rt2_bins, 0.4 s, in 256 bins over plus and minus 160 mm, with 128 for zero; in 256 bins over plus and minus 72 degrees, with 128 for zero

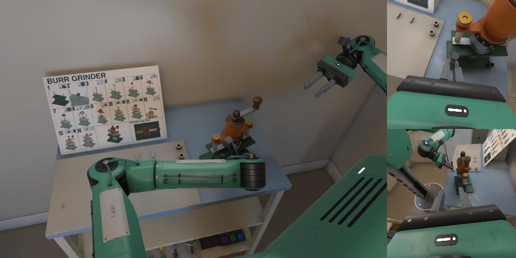R 664 -345 303, -30 83 -48, 94 34 0, 36. L 546 -18 113, 70 13 -70, 18 -98 0, 9. Base. Camera 26 197 841, 69 -15 -71, -18 -98 3

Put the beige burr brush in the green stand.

0 128 128 128 128 128 128 171 147 48 124 128 128 128 255 128 128 128
